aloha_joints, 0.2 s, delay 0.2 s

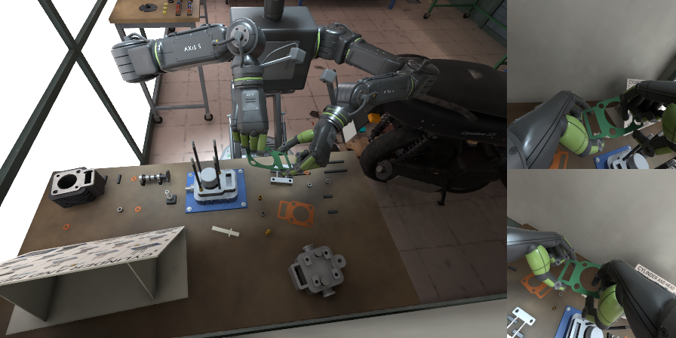R joints 111 34 -79 102 75 -92 71, 512 -103 1065, 6 7 -100, 100 -7 6, 10, tips 17 29 107, 18 65 108, 6 43 74, -10 41 64, -22 39 59. L joints 96 35 -83 103 65 -40 99, 545 -47 1042, 4 -82 -58, -100 1 -8, 33, tips 15 -13 124, 15 -77 125, 6 -45 63, -10 -43 56, -22 -42 51. Torso joints 295. Base. Camera 859 -168 1498, -55 9 -83, 11 99 3
[1.682, 0.606, -1.444, 1.792, 1.132, -0.706, 1.729, 0.34, 0.015, -0.013, 0.124, 0.015, -0.077, 0.125, 0.006, -0.045, 0.063, -0.010, -0.043, 0.056, -0.022, -0.042, 0.051, 1.941, 0.600, -1.378, 1.779, 1.302, -1.614, 1.244, 0.10, 0.017, 0.029, 0.107, 0.018, 0.065, 0.108, 0.006, 0.043, 0.074, -0.010, 0.041, 0.064, -0.022, 0.039, 0.059, 0.295, 0.000, 0.000, 0.000]

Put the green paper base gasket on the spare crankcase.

[1.682, 0.606, -1.444, 1.791, 1.132, -0.706, 1.729, 0.18, 0.016, -0.023, 0.123, 0.016, -0.070, 0.124, 0.006, -0.045, 0.063, -0.011, -0.043, 0.056, -0.021, -0.041, 0.051, 1.990, 0.580, -1.344, 1.713, 1.344, -1.658, 1.195, 0.10, 0.017, 0.029, 0.107, 0.018, 0.065, 0.108, 0.006, 0.044, 0.074, -0.010, 0.041, 0.066, -0.021, 0.039, 0.059, 0.295, 0.000, 0.000, 0.000]
